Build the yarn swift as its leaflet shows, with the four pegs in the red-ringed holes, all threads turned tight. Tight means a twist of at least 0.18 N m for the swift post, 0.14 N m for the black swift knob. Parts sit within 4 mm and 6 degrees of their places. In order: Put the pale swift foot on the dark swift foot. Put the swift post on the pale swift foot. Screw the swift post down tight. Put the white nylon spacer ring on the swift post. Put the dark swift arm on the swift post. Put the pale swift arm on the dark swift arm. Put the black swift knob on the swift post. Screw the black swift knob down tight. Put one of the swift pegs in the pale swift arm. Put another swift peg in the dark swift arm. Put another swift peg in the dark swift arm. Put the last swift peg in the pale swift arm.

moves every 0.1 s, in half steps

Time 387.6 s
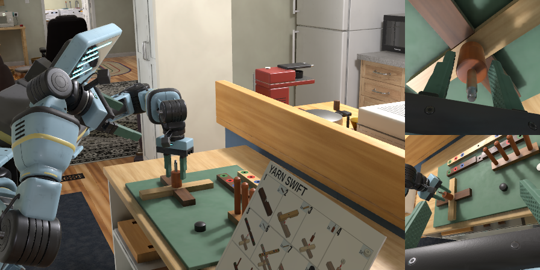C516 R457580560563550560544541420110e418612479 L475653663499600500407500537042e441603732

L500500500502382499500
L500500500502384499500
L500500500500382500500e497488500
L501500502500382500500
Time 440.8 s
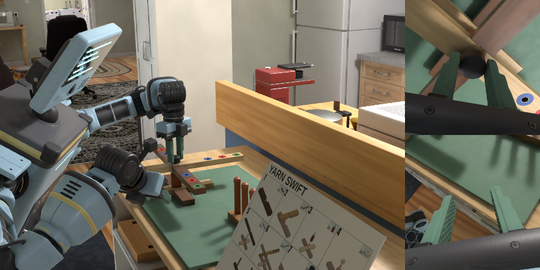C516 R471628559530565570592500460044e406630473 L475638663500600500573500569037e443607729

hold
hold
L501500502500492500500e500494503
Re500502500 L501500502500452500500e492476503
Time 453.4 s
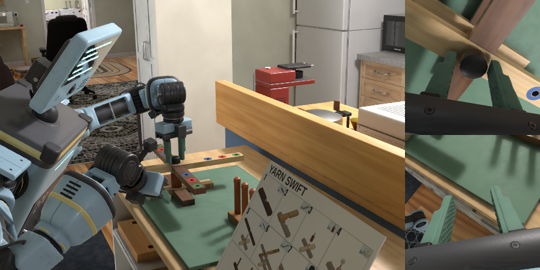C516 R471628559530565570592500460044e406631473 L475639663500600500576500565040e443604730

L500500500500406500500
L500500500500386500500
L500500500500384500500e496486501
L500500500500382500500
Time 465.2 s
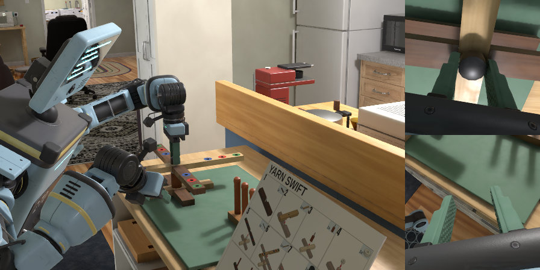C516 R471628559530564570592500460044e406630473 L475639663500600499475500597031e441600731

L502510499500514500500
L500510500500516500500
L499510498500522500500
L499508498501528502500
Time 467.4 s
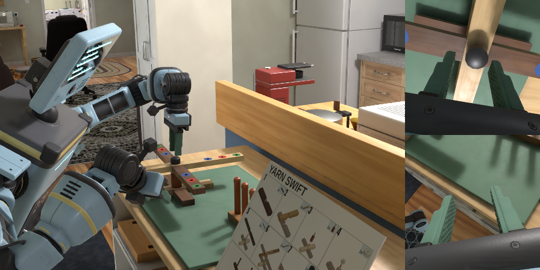C516 R471628559530565570592500460044e406631473 L475631661492600496458500591042e442596728

L508486481492434513500
L512486476490434513500
L516486471488434511497e501490494
L519486468487434512500
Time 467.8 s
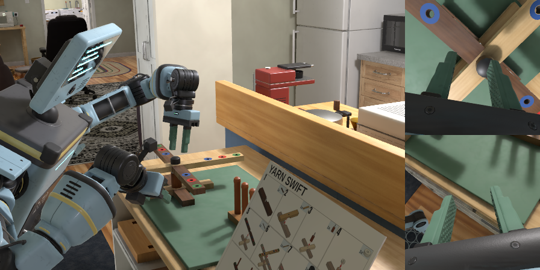C516 R471628559530565570592500460044e406631473 L478628655487598483419500559039e443595726

L522486466484434509500
L525486464484436505500
L530486460482434503500
L534488455481434502500e499492498
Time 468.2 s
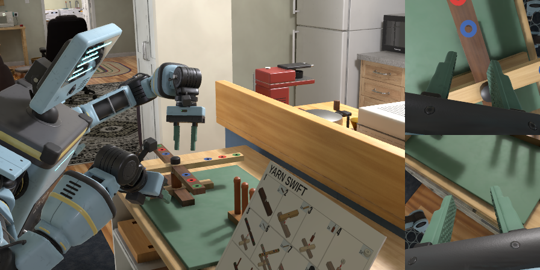C516 R471628559530565570592500460044e406631473 L484625647495594465401500513039e444595726

L535492454481436502497e497490500
L540494453479438498500e499492498
L543494451479438496500
L548496447481436492500
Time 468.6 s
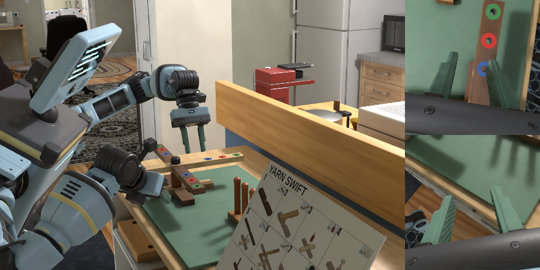C516 R471628559530565570592500460044e406631473 L493623636516588455406499466036e444593725

L550498443482436489500
L553502441480438487500
L557506440482438486497
L561510437484438482500
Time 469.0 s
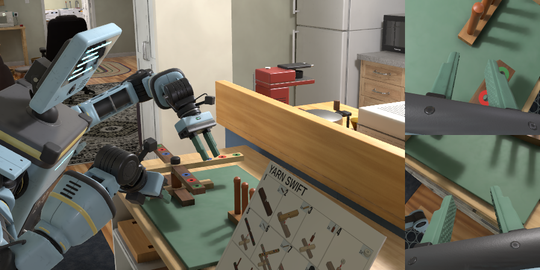C516 R471628559530565570592500460044e406631473 L505624623545579458433499426033e448589717

L561512435487438480500e532470422
L562516436490438477500e536474401
L559518441492440476500e536488391
L545516459494448479500e528498404
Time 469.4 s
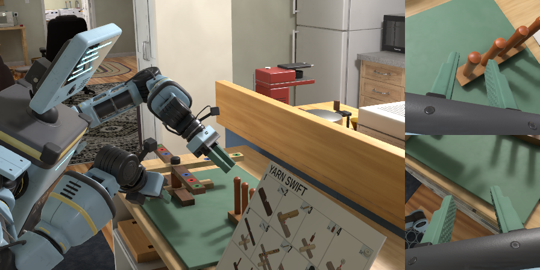C516 R471628559530565570592500460044e406631473 L518628609571567480473500404033e455585697

L527510480497460482500e516498431
L512502493499478488500
L503502498
L500500500
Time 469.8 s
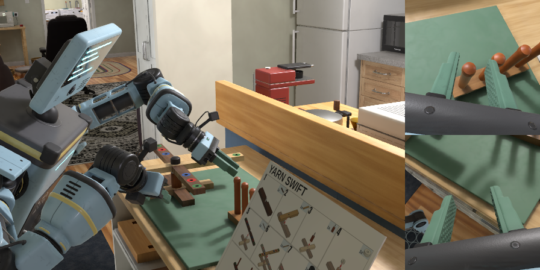C516 R471628559530565570592500460044e406631473 L521629608578562490487500401033e457584687

hold
L502500499
L506506498
L513516498
L514534499
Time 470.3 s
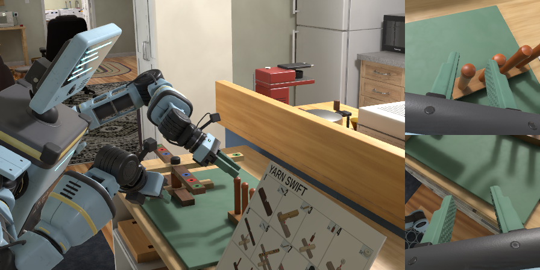C516 R471628559530565570592500460044e406631473 L522630607578562489487500401033e458586686

L512550499
L507554500
L502550499
L497536500
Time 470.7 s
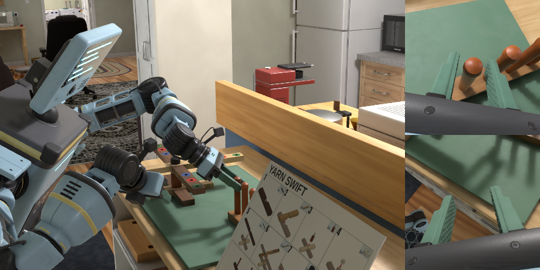C516 R471628559530565570592500460044e406631473 L524641607577562490487500401033e460592685

L498524501e502504499
L501512502e500500500
L500504500
hold
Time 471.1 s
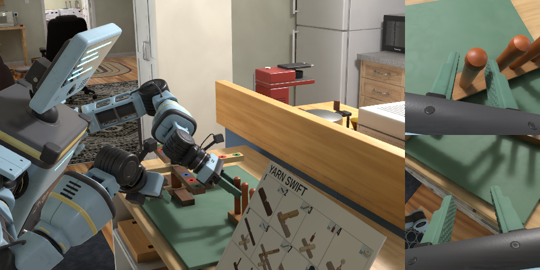C516 R471628559530565570592500460044e406631473 L524644607578562490487500401033e461593685

L500498500500500500467
hold
hold
hold
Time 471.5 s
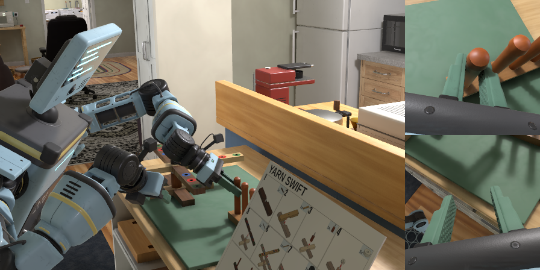C516 R471628559530565570592500460044e406631473 L524644607578562490487500401017e461593685

hold
hold
L500486500
L501470502
L499460508
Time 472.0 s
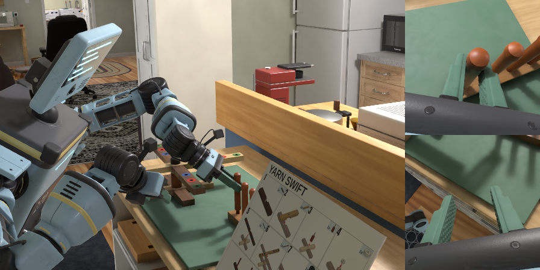C516 R471628559530564570592500460044e406631473 L524640608578562490487500401017e460592686

L496460521500502500500
L492452546500506500500
L488442574498506501500e468468581
L484436599498506501500e454468602
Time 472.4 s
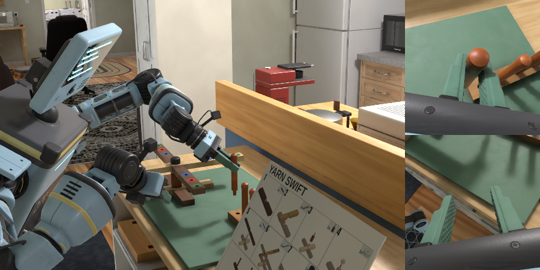C516 R471628559530564570592500460044e406631473 L522628620577562486483500401017e456586697

L482440613501506502500e445480611
L481452619501508502500e438496614
L483458625500508500500e429506613
L484472626500506500500
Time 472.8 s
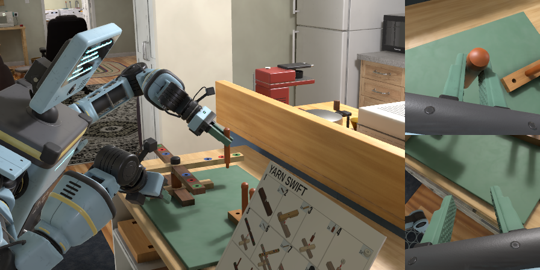C516 R471628559530564570592500460044e406631473 L518618647576562482477500403017e442584722

L486482625498506501500e428546598
L488496621501508502500e430556587
L490508607501508502500e434548569
L493510578500504500500e449530545
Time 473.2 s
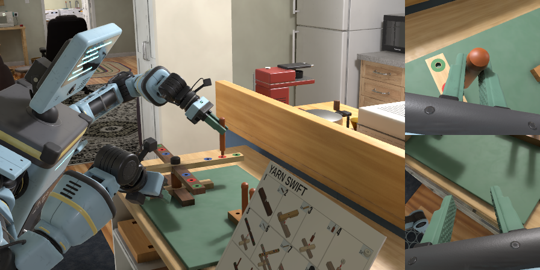C516 R471628559530564570592500460044e406631473 L515618672575563478472500404016e427595741

L496510545500502500500
L499506518500502500500
hold
L500500500
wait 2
L500502500
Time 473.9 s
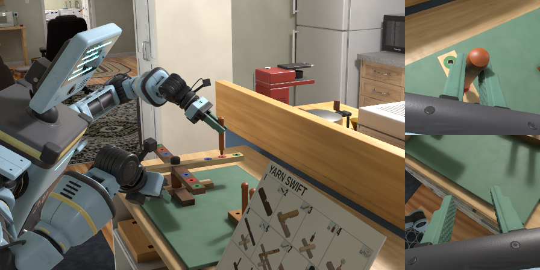C516 R471628559530565570592500460044e406631473 L515619676575562477471500404016e423597745

L502506499
L502510499
L502512499
L500512500
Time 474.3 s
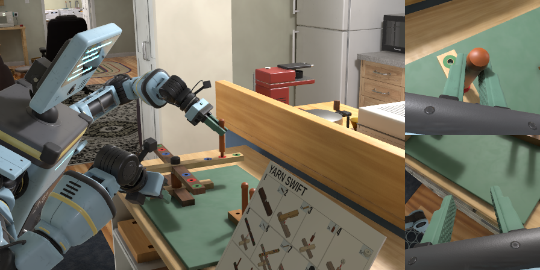C516 R471628559530565570592500460044e406631473 L515620676575562477471500404016e423598745

L500510500
L500510500
L500512500
L498512501
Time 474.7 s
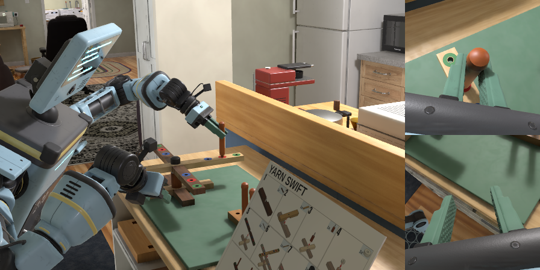C516 R471628559530565570592500460044e406631473 L515623676575562477471500404016e423599745

L497510500
L499508498
L500508500
L500506500
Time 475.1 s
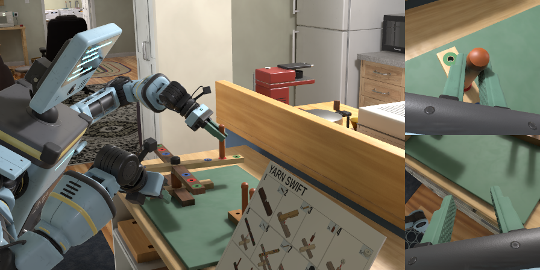C516 R471628559530565570592500460044e406631473 L515625676575562477471500404016e423600745

hold
hold
hold
L500500500500500500516
hold
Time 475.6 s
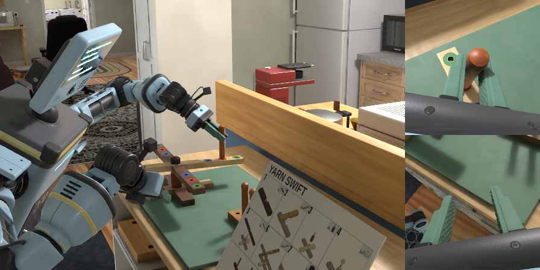C516 R471628559530565570592500460044e406631473 L515625676575562477471500404022e423600745

hold
hold
hold
hold
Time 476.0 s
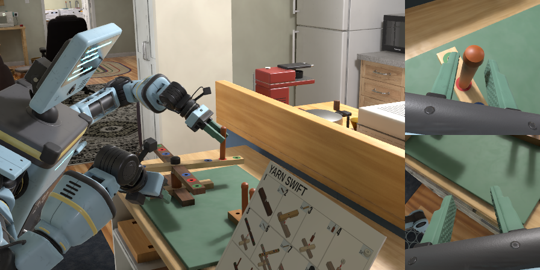C516 R471628559530565570592500460044e406631473 L515625676575562477471500404032e423600745

hold
hold
hold
hold
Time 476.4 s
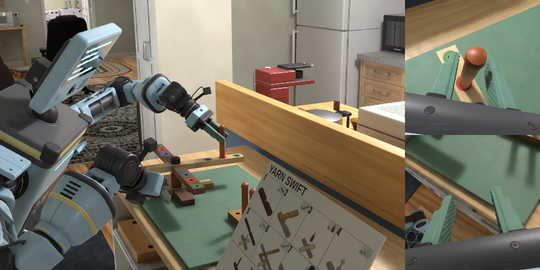C516 R471628559530565570592500460044e406631473 L515625676575562477471500404032e423600745

hold
hold
L491488502
L482474506
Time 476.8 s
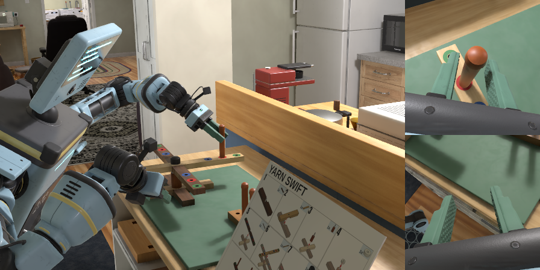C516 R471628559530565570592500460044e406631473 L515624676575562477471500404032e422600745

L472458509
L464446505
L458446487501496502500
L459456461
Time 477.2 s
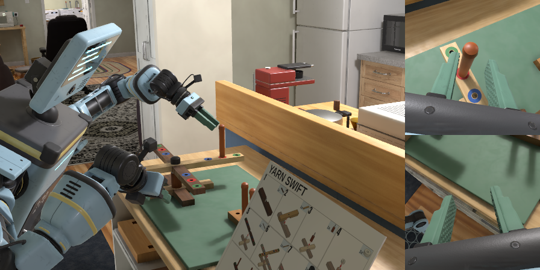C516 R471628559530564570592500460044e406631473 L507614676575562478472500404032e419597747

L470472423501494504500
L484490395501492504500
L500506380501492502500
L513518376501494502500
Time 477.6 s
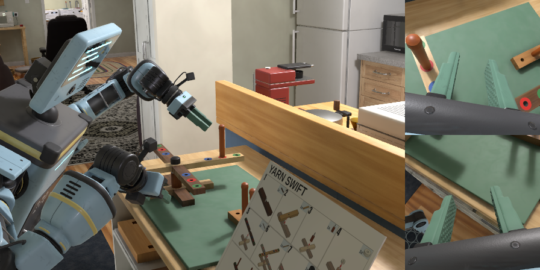C516 R471628559530565570592500460044e406631473 L503611655575564482477500403032e432589735

L525526379501494502500e582468399
L532528382e574476392
L537530385500496500500e565484389
L542532386498494501500
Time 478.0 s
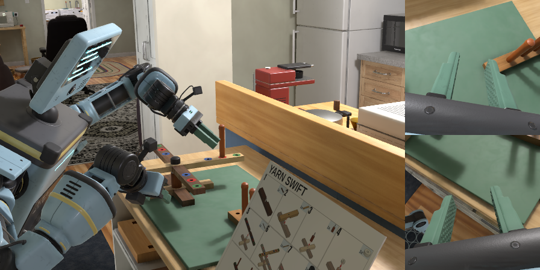C516 R471628559530565570592500460044e406631473 L509617629574565486481500402032e449583711

L550534390500496500500
L553536393500496500500
L553536403500496500500e533520391
L549532419500496500500e521518404
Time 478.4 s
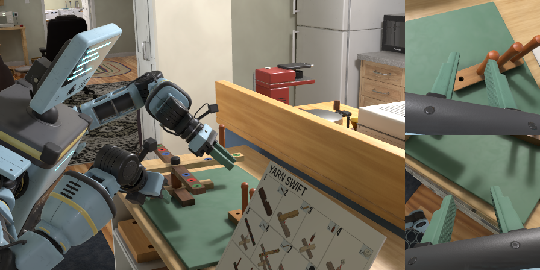C516 R471628559530565570592500460044e406631473 L520625605574566489485500401032e459586686

L537524445e513516433
L523518470500498500500
L512508489
hold
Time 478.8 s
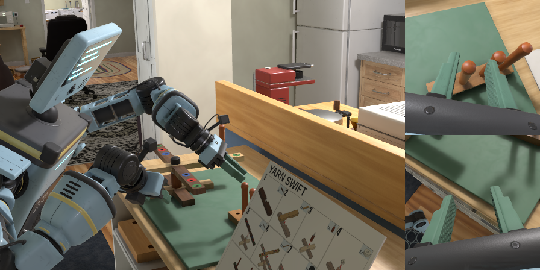C516 R471628559530565570592500460044e406630473 L525629596574567490487500401032e460589675

L501498502
hold
hold
hold
